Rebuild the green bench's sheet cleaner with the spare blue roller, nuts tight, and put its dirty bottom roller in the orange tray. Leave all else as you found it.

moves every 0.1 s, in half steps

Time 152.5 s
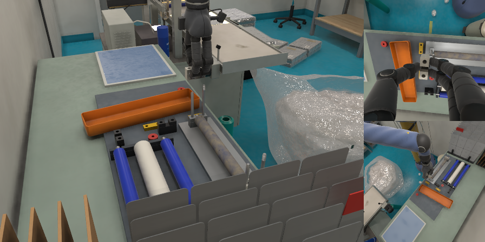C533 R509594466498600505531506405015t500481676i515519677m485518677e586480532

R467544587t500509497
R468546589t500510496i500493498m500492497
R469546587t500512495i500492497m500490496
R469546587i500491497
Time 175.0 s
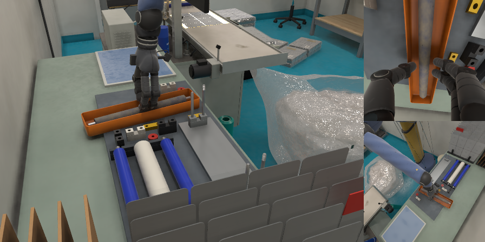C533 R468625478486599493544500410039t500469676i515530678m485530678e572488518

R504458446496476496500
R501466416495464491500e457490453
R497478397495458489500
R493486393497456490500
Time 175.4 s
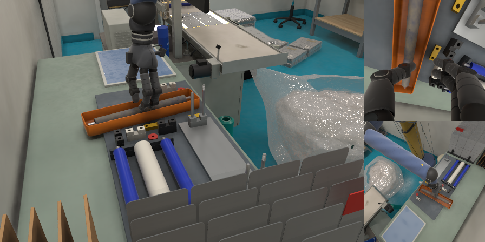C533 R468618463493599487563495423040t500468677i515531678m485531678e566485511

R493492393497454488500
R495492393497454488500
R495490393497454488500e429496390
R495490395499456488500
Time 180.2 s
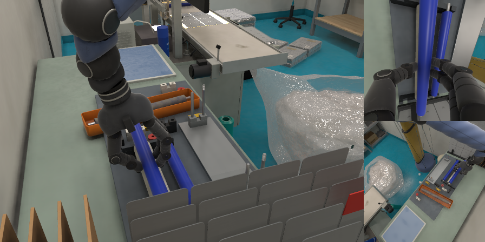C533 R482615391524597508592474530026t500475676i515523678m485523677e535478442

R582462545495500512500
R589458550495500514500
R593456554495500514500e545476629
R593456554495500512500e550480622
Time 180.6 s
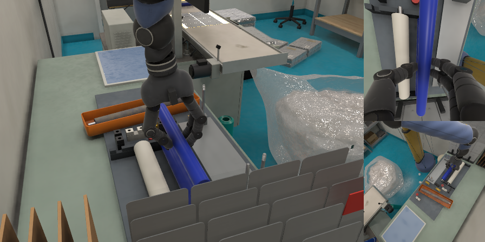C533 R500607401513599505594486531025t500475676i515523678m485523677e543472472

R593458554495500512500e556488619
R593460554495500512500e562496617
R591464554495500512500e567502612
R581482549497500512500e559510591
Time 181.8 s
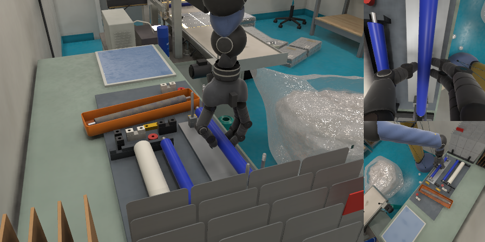C533 R525622418499600500595501531025t500475676i515523678m485523677e560481504

hold
R502496498
hold
hold
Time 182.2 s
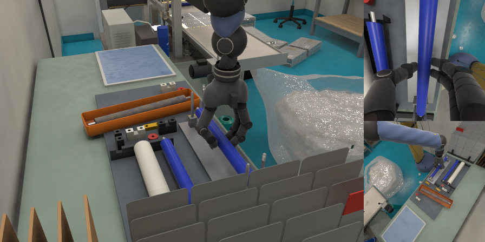C533 R526623418499600500595501531025t500475676i515523678m485523677e560481504

hold
R500510500
R496526500500502500500
R498530498
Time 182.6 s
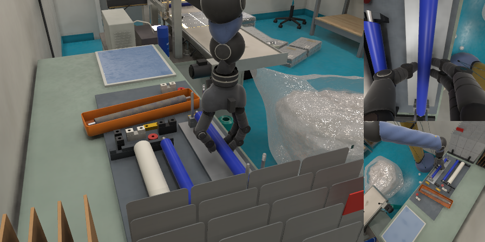C533 R525627418500600500595501531025t500475676i515523678m485523677e559483503

R502520498
R502508498
R502498498500500500500
hold
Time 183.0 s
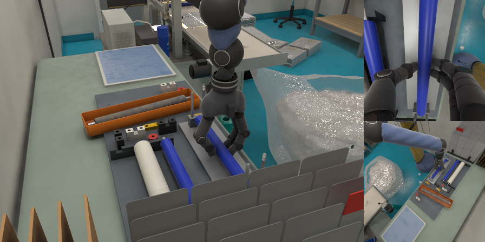C533 R525629418500600500595500531025t500475676i515523678m485523677e559484502

hold
R502498498t500517494i500485495m500487496
R502500498t500506499i500495499m500495499
Rt500499500i500501500m500501500
Rt500498500i500502500m500502500
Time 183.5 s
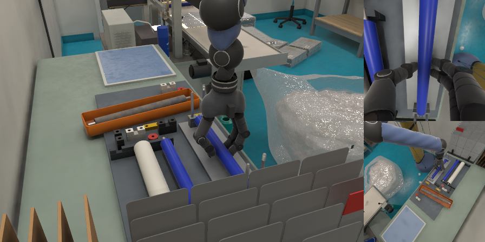C533 R525629418500600500595500531028t500474676i515524678m485524678e559484502

Rt500497500i500503500m500503500
Rt500496500i500503500m500503500
Ri500503500
R504492500i500503500m500503500
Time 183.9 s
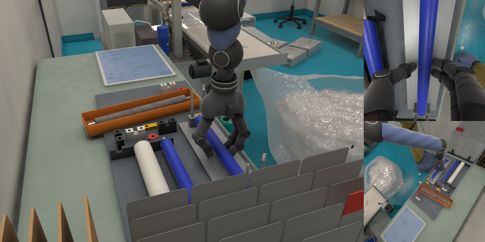C533 R524630417500600500595500531035t500470676i515528678m485528678e558484502

R504472500
R502452500t500499500i500502500m500502500
R494438503500508500500
R481436510500518500500
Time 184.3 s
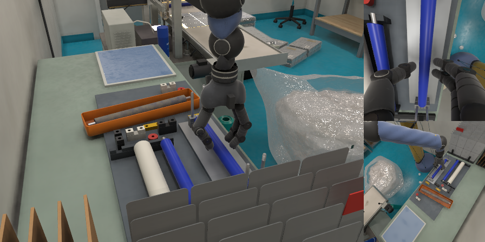C533 R524623418500600499595501530039t500469676i515530678m485530678e561482505

R451450525500538500500
R424470536500558502500
R409490543502570502500e495494493
R403496544502576502500e488496485
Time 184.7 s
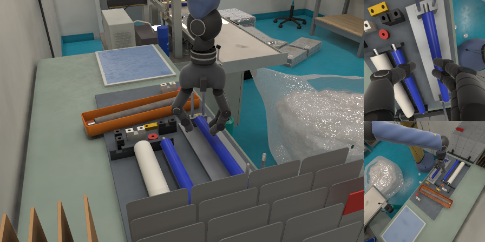C533 R509615425499600499600501491039t500468676i515531678m485530678e562480507

R401498542502576502500e482500478
R403500544502576504500
R405498544504574504500
R407500546504572504500
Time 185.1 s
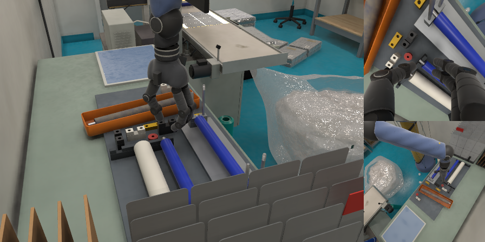C533 R488616435498600501579502439039t500468676i515531678m485530678e559481502

R407504543504572504500
R411510543504570502500e467522448
R428518533502556502500e467518448
R449522523502540502500e473522455
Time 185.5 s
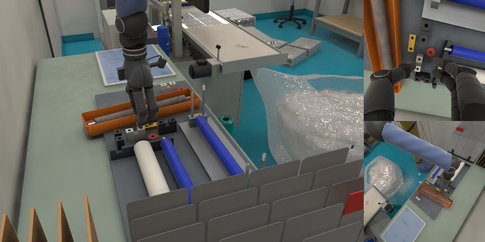C533 R469618443499600503541504409039t500468676i515531678m485530678e553484493

R474520513504522502500
R493514505
R502506502
R504500500500500502500
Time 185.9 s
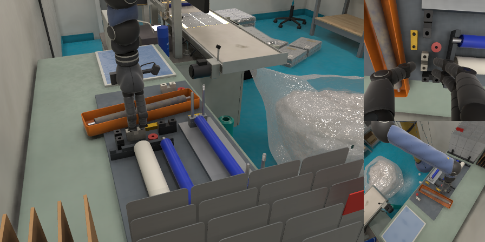C533 R465622446499600505531505405039t500468676i515531678m485530678e551486489

hold
hold
hold
hold
R502512498t500502500i500498500m500498500
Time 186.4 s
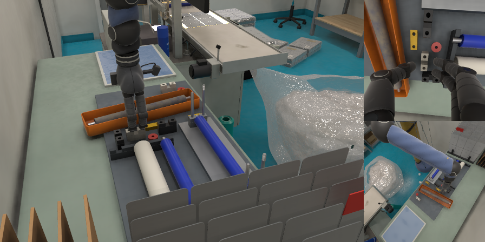C533 R465623445499600505531505405039t500468676i515531678m485530678e551487490

R502530498502498502500t500509498i500492498m500492498
R502540500t500503499i500497499m500497499
R502536502t500511497i500491498m500491498
R502524500t500497501i500502501m500502501
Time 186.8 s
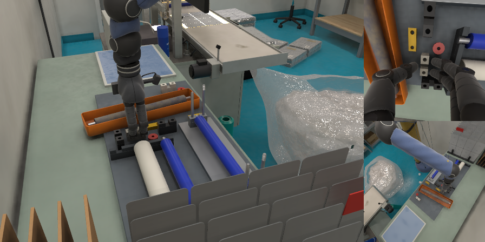C533 R465631446498600506532506405027t500475675i515525677m485525677e550491487

R504512498t500496502
R504504498
hold
hold
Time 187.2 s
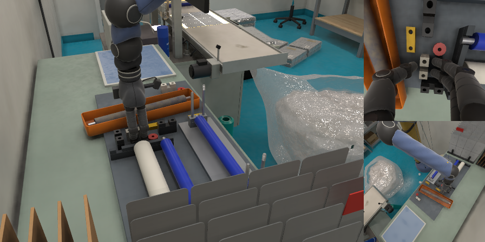C533 R465633446498600506532506405033t500471677i515527678m485527678e550492487

hold
Rt500508500i500492500m500492500
R504498500500502500500t500502500i500499500m500499500
R504496500t500506498i500495499m500495499
R504492500t500505500i500495500m500495500
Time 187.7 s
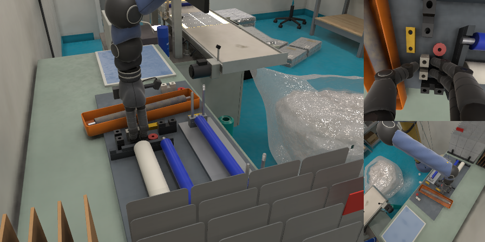C533 R465633446498600505531506405026t500475677i515524678m485524678e550492487

Rt500504500i500495500m500496500
Rt500503501i500496501m500496501
Rt500501500i500499500m500499500
Rt500505498i500496498m500496498
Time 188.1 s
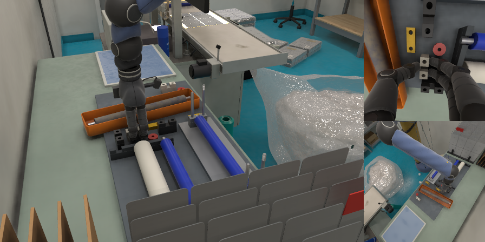C533 R465632446498600505531506405017t500480677i515520679m485520678e550492487

Rt500510496i500492497m500492497
R504494498t500514494i500490496m500490496
R509472495
R516450486i500490497m500490497
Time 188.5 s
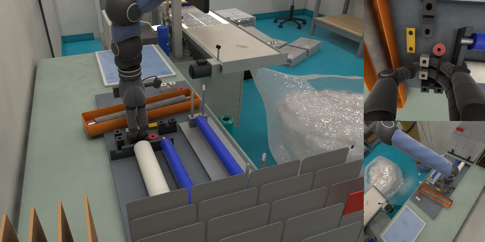C533 R465631446498600506531506405014t500482676i515518678m485518677e550491488

R538436464e510472517
R562434444e510472519
R576442432i500490496e508480515
R580452426e503484506
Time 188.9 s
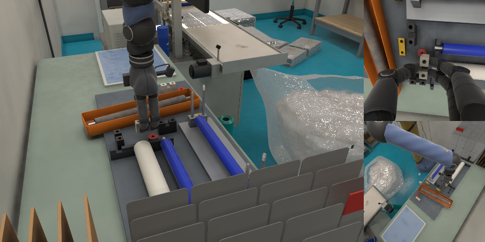C533 R474620437497600505531506405014t500481676i515518678m485518678e553485494

R580458424e504486502
R580458424e500488498
R580458424e499490494
R582460424e491492489
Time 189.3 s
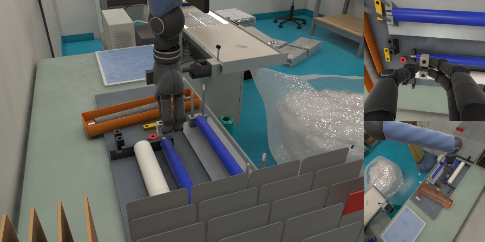C533 R493610420497600505531506405014t500481676i515518677m485518678e554481495

R582456424e489490487
R580456424e488490483
R582458424e486492478
R582460424e481478466
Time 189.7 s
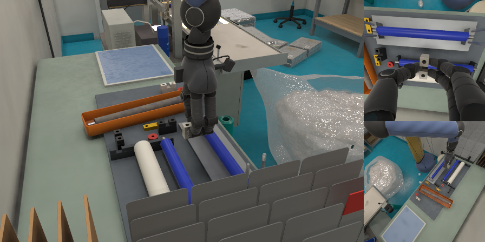C533 R507603406497600505531506405014t500481676i515518677m485518678e552479492

R582456424e478460457
R580458424e477460451
R583460422e476454445
R580464426e476460441
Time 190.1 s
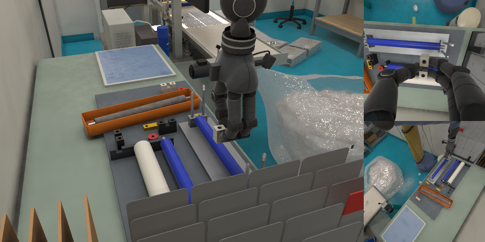C533 R526594388497600505531506405014t500481676i515518677m485518678e547470481

R571478433e478478445
R558500448e482500458
R533512469
R515514488
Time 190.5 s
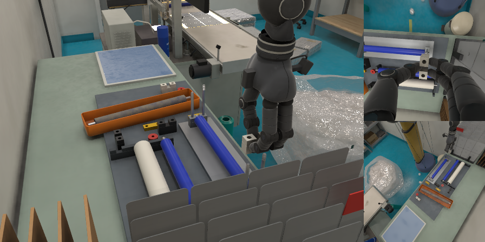C533 R538593377497600506531506405014t500481676i515518677m485518678e543467471

R506508497
hold
hold
hold
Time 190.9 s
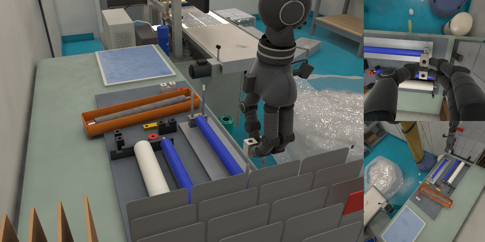C533 R538594377498600505531506405014t500481676i515518677m485518678e543468471

hold
hold
R502498498
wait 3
R504502498504500502500
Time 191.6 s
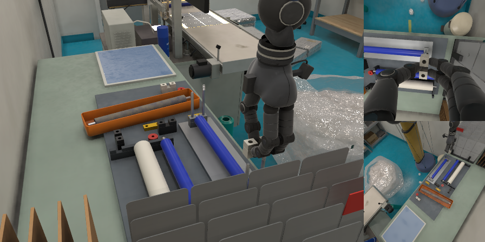C533 R538594377498600505531506405014t500481676i515518677m485518678e543468471

R506508499506500505500
R504510498506500505500
R504510500
R504506500
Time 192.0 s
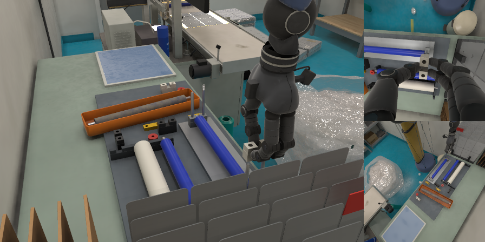C533 R538597377496600509531510405014t500481676i515518677m485518678e542469467

R502504500
hold
hold
hold
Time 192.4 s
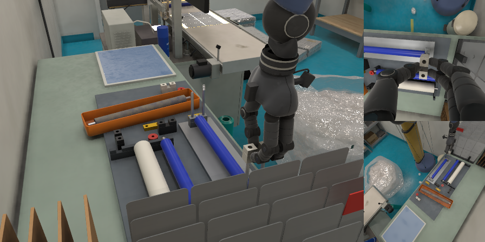C533 R538598377496600509531509405014t500481676i515518677m485518678e542469467

R504514498
R504534498
R502550498
R502554498e495530489
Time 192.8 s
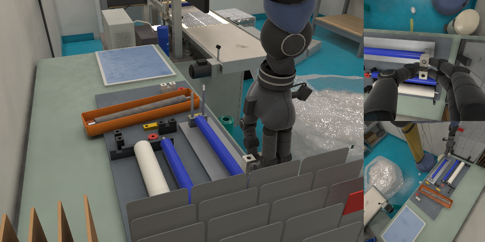C533 R538606377496600509531510405014t500481676i515518677m485518678e541473466

R504556500e495528489
R504552500
R504550500
R504544500
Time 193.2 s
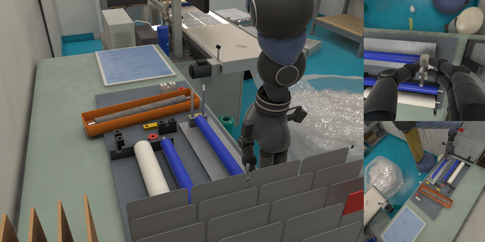C533 R538618377496600509531510405014t500481676i515518677m485518678e540479463

R502530500
R504518498
R504506498500498500500
hold
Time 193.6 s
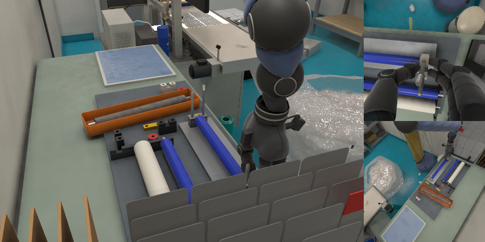C533 R538622377496600509532510406014t500481676i515518677m485517678e539482462

hold
R502498498t500510497i500493498m500493498
Rt500503499i500498499m500497499
R502500498t500499500i500501500m500501500
Rt500498500i500502500m500502500
Rt500497500i500503500m500503500
Rt500496500i500504500m500504500
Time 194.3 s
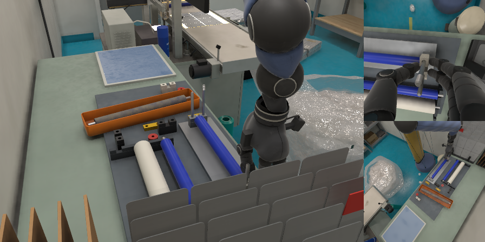C533 R538622377496600509532510406019t500478676i515520678m485520678e539483462

Rt500492500i500507500m500507500
R504492500t500494500m500506500
R504472498m500505500
R505446494
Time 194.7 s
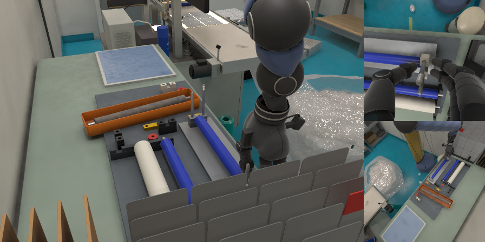C533 R538620377496600509532510406032t500471676i515526678m485526678e540482462

R507418493
R506398497e506446517
R501390510e513440532
R492398533e522450555
